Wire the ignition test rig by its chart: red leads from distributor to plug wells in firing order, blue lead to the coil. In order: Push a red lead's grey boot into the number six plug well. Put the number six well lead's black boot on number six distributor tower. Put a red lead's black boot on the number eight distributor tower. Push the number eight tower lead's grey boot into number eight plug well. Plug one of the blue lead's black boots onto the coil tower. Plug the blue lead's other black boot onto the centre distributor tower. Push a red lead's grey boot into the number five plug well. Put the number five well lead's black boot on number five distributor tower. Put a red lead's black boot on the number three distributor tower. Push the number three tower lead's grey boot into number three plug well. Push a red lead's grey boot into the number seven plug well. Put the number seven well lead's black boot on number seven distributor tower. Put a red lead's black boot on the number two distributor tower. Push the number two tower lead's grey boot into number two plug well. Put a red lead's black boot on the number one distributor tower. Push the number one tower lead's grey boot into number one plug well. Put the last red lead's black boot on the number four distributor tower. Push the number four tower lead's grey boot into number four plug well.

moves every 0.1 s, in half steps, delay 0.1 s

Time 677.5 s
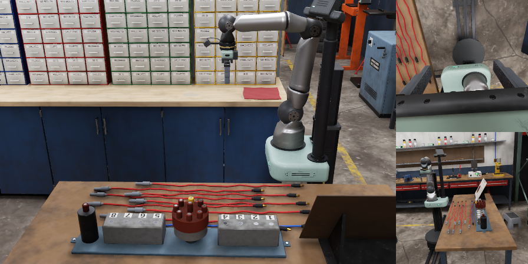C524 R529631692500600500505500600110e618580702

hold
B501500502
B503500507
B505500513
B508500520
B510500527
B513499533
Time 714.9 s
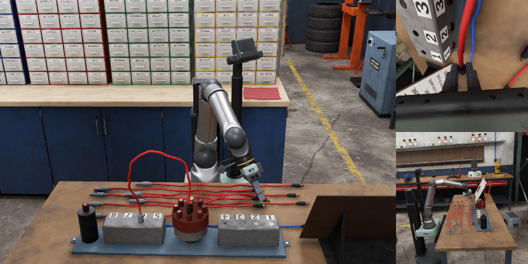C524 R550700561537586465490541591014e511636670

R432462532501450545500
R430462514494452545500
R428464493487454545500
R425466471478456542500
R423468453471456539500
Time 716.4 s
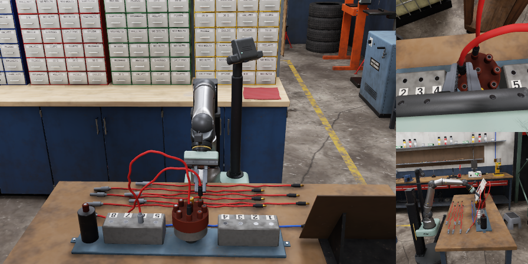C524 R498679536495571429400499505014e504637668

R499514467
R501508480
R500502493
hold
R500500500
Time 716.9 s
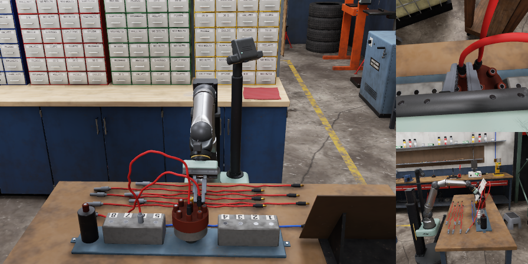C524 R497682528496570429400499505014e504639660

hold
hold
R500506500496500501500
R500514500
R500518500
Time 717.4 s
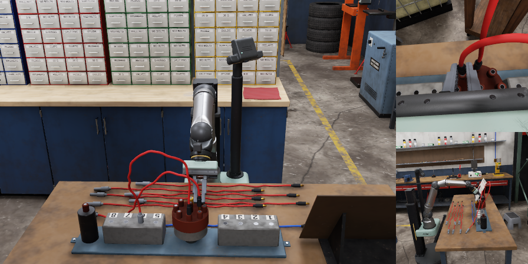C524 R497682528496569428400499505014e504639661

R500522500498500501500
R500524500
R500528500
R500528500
R500532500
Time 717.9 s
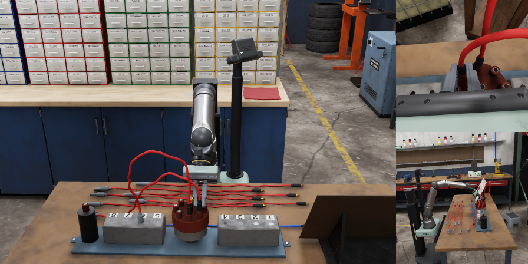C524 R497686528495567426400498505014e504639662

hold
R500524500
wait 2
R500516500
R501510502
R501502502
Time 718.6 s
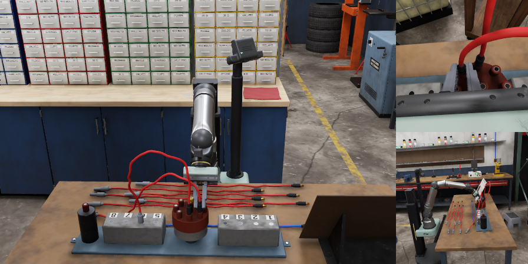C524 R497687528495567426400498505014e504639662

R501498502
R501496502
hold
hold
R500500500
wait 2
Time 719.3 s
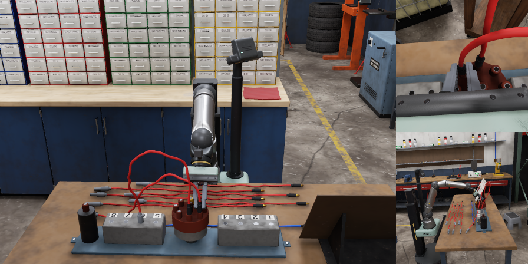C524 R497687528495568427400498505014e504639661

hold
R500500500500500500510
R500500500500500500507
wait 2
R501496504
R501488512
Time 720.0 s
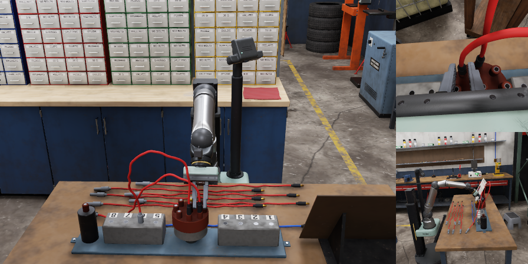C524 R497687528495568427400498505021e504639661

R501478523
R500470536503498501500
R495464554507494500507
R486464575517488500500
R475470594527480504500
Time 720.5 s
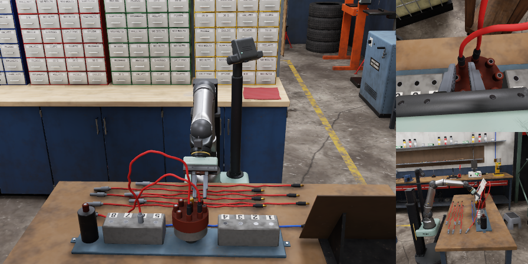C524 R497681536496570429400498503028e504636669

R464482607538470506500
R449494610546464507500
R435504600550462510500
R419516584551462514500
R403528563550460520500
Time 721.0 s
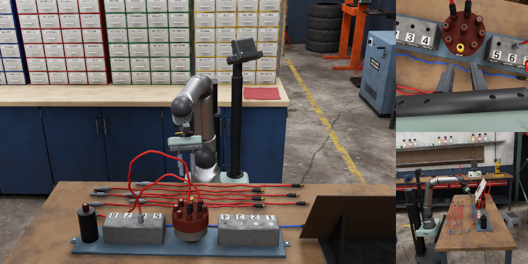C524 R485676563507590457403495474028e501634676

R389536546547460524500
R379542531545462527500
R374544525543462529500
R375548519545462530500
R379550514541462532500
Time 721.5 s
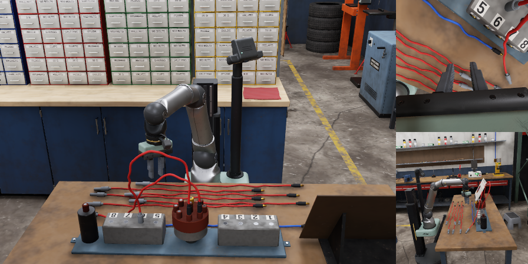C524 R456685576493600499421494439028e492641660

R386556507537462537500
R393558500532462541500
R403564488529462543500
R411564486526462543500
R422558485522466540500
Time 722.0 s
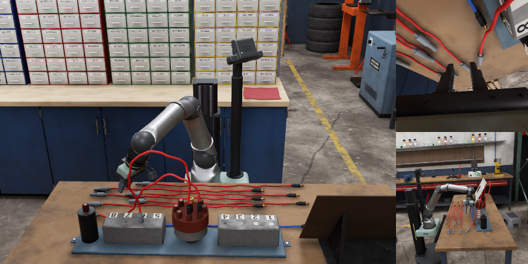C524 R426700577457587523449497414028e488648647

R438548487518472534500
R458534488513480523500
R474520494507488514500
R488508496
hold
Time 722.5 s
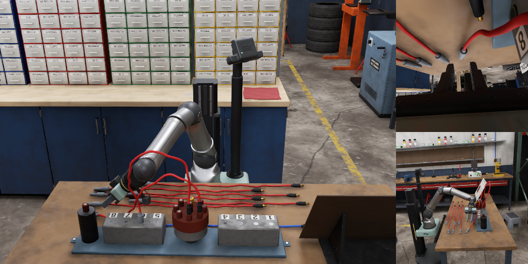C524 R411711574431569522470500405028e488651642

hold
hold
R492506503498504497500
R482512505497512492500
R465520509495520486500
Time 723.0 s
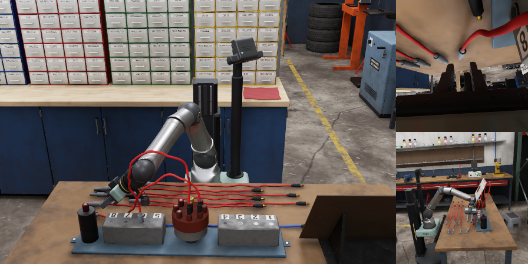C524 R409712574432570522468499405028e488652641

R455528511493524483500
R455536516494520487500
R463542513496514491500
R475538510
R486534507
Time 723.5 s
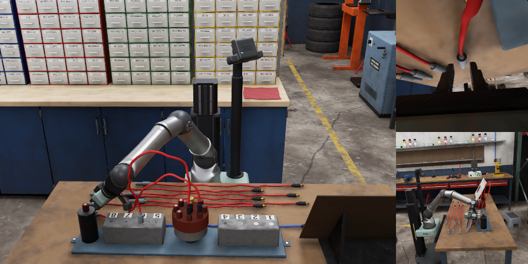C524 R399722578446579530452500412028e478659636

R495522503
R498514501
hold
hold
R500500500500500500472
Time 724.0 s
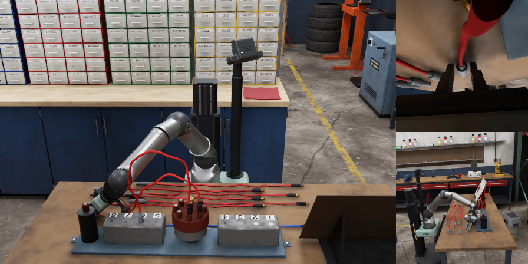C524 R398726578446578530452500412028e477660635

hold
hold
hold
hold
hold
R500492500
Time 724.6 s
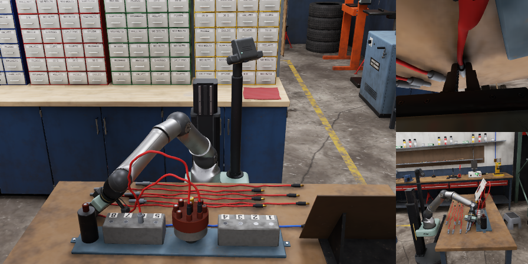C524 R398726578446578530452500412012e477660635

R500482500
R503468501497502499500
R506456501495504496500
R511448502490510490500
R518448502483518482500
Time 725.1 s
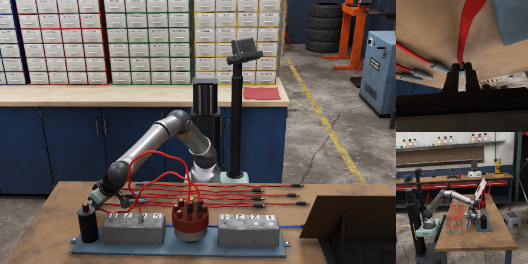C524 R399718578448581529450499413012e477658637

R528452503475528474500
R537458501468534466500
R542460501464536461500
R543458500463538460500
R540460492461538464500
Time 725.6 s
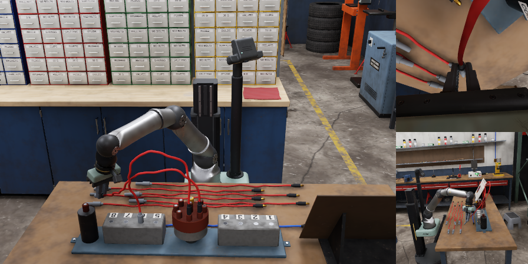C524 R408705579480597514427495432012e472655643

R539464483456538467500
R536466471452538472500
R531468457451538478500
R529472447449538482500
R527474443447538485500
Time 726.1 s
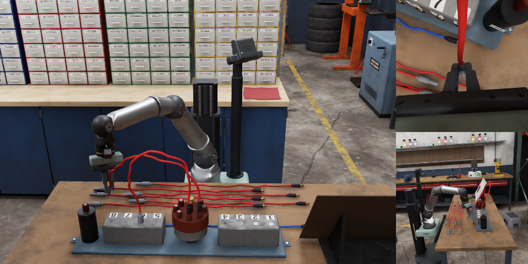C524 R417696571505597474407495465012e472649655

R524472443446538488500
R521474442449538489500
R517480443456532489500
R514490442466524492500
R507504442475516495500
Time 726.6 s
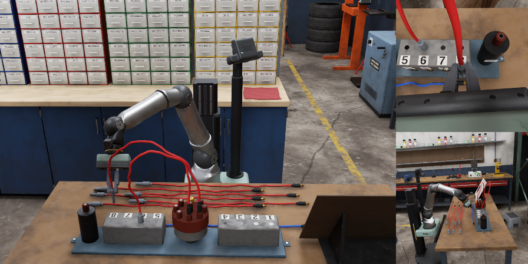C524 R423689555500575434400498499012e479641665

R502514443486510497500
R497518446
R499518455
R499514467
R499508481
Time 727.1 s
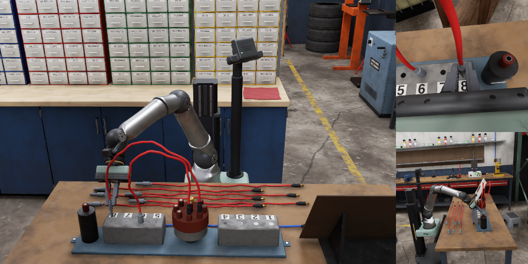C524 R424693541497569428400501505012e477644659

R500504490
hold
hold
hold
hold
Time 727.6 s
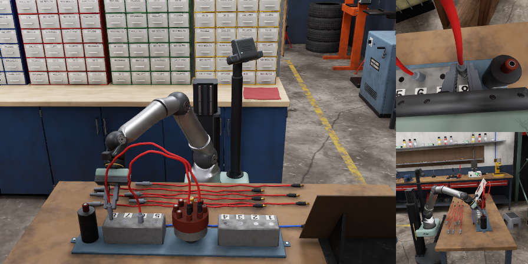C524 R424694539497569428400500505016e476646657

hold
R498502501498500501500
R497504499
R497504499497500499500
R499506498
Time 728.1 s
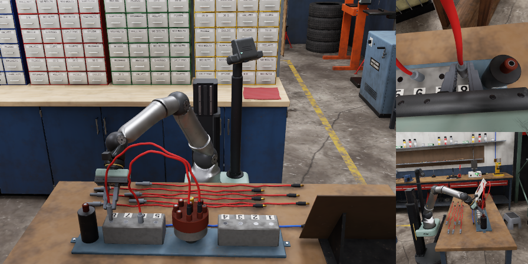C524 R423694539496568427400500505017e476646657

R500514500
R500522500
R498516501
hold
hold
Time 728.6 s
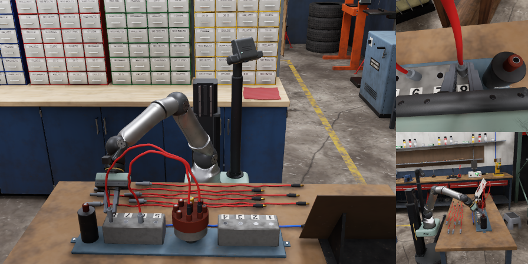C524 R423698539497568426400501505018e475646657

R500514500
R500526500
R500532500
R498530501
R500536500
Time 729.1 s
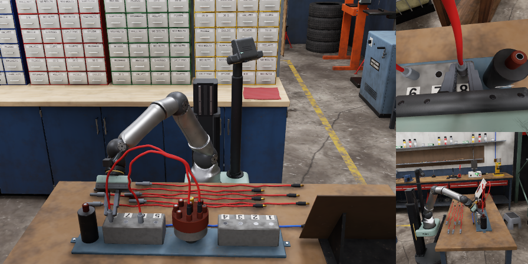C524 R423701539496567425400500505018e475646657

R500536500
R500526500
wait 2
R500514500
R500508500
R501502502
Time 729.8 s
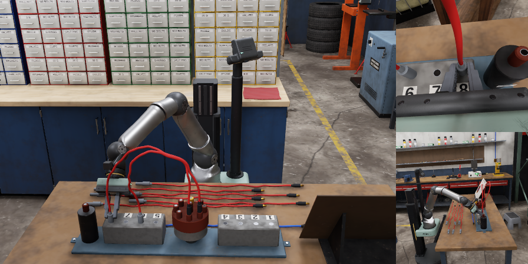C524 R423703539496567426400500505018e474646657

R501496502
R501494502503500501500
hold
hold
hold
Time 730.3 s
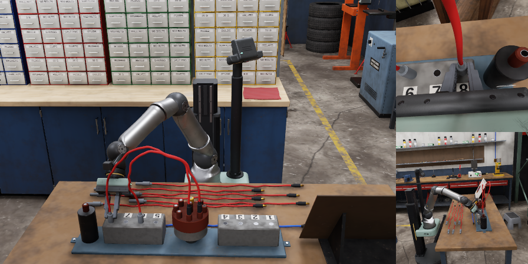C524 R423703539496568427400500505018e475646657

hold
R500500500
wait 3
R500500500500500500510
R500500500500500500507
hold
hold
R501496504
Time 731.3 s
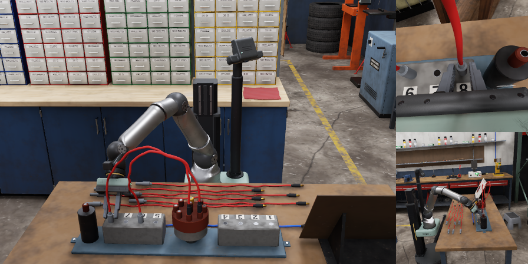C524 R423703539496568427400500505025e475646657

R502488511
R502478521
R502470532501498502500
R503466544505494504503
R505466550512486507500
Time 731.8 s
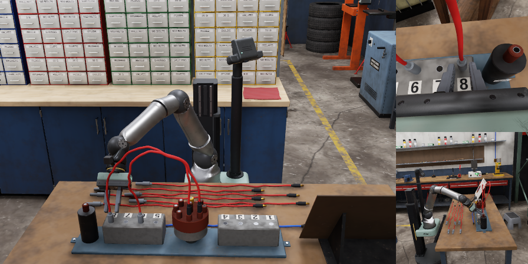C524 R424699544496568427400499505025e477644660

R508474555518476509500
R510484554526466514500
R511492553534458518500
R511498553536454521500
R511500553536452521500
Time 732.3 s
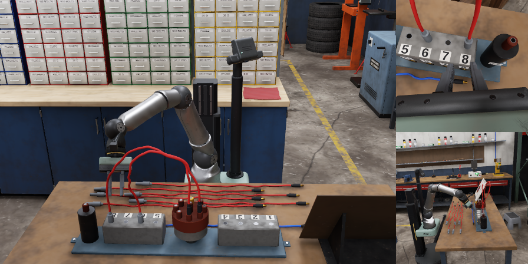C524 R426692558504581442403490478028e478642665

R511500553539450522500
R510500551539450522500
R508502548536450524500
R507506539531452528500
R508514526522452533500
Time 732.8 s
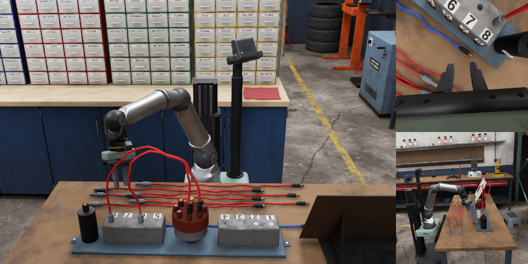C524 R428692572504597475427486433028e478643661

R508520516516450538500
R508526504508450540500
R507530496502452542500
R507530493499452542500
R509528492499450542500
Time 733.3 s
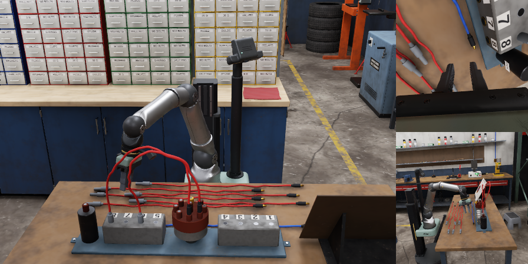C524 R430698576478596483471477407028e486639666

R510528490499450542500
R512528489499452542500
R512528489499452542500
R510526490499454542500
R509524492500458536500
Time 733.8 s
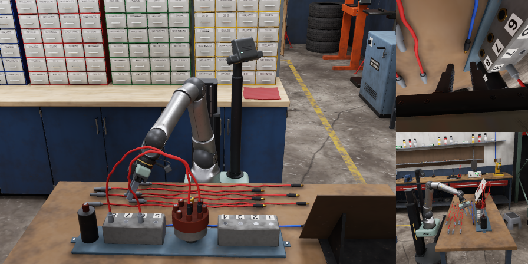C524 R433706573454582466527476407028e494635674

R509520492499466527500
R507512496498478518500
R505506497500488510500
R502502499501494504500
R500502500
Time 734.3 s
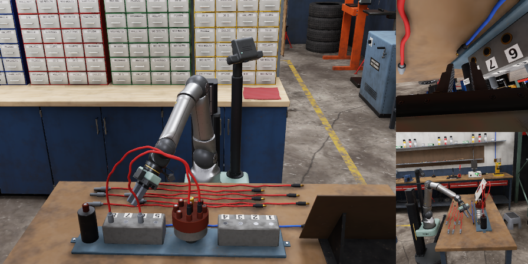C524 R435710571447570452556485418028e496634678

hold
hold
R494506494
R487514487
R475526478
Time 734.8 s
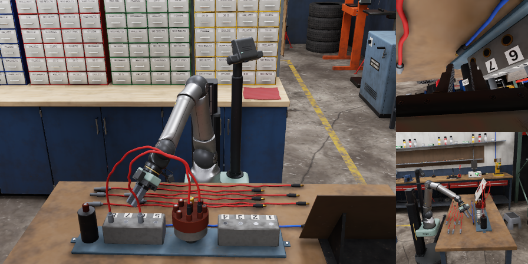C524 R434712570447570451556486419028e496635677

R469536472
R469542468
R472540473
R480536482
R489530491
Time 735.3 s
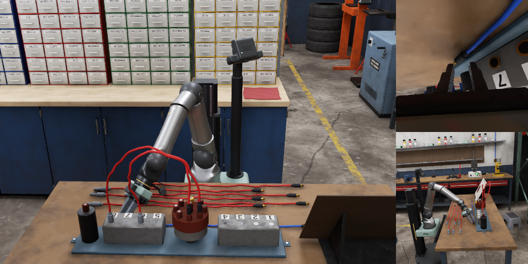C524 R427722563447570452556486419028e490638666

R497520495
R499512498
hold
hold
hold
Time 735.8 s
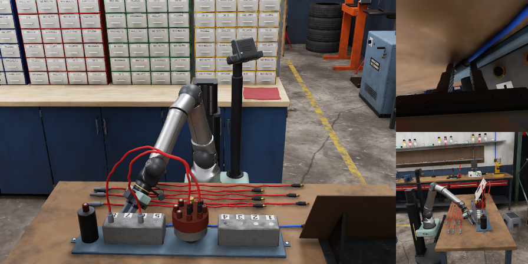C524 R426725562447569451556485419028e489640663

hold
R500504500503500501473
hold
hold
hold
hold
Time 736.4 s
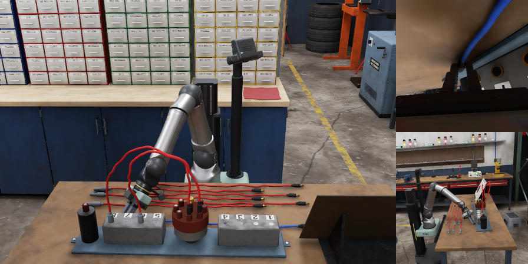C524 R426725562447570451557486419014e490640663

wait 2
R497498502
R497488502
R495470503499502498500
R492456506499504496500
R478448515499512488500
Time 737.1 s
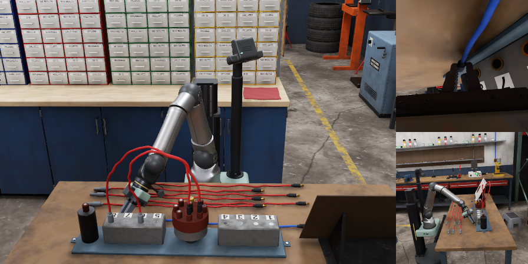C524 R425721563447570452555486418014e489639664

R464450525499522481500
R445456537500534471500
R434464545499542462500
R427468549498546458500
R425468553499548455500
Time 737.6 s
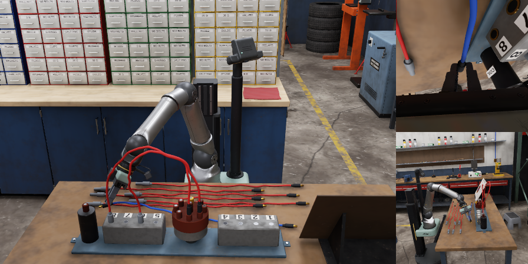C524 R412709572455583466524474406014e484639668

R425470553499548455500
R424470552499550455500
R425468550500550457500
R425468550500550457500
R429468545497548456500
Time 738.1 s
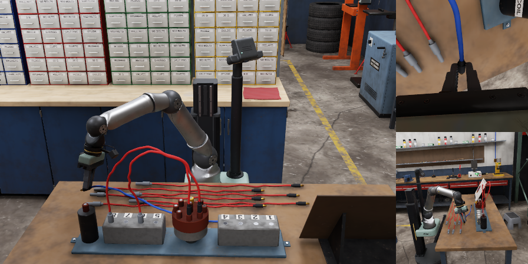C524 R391700586481596480468475409014e468646664

R436468538495546457500
R457468522490546461500
R481468496485548464500
R513466465476548468500
R539466440468548474500
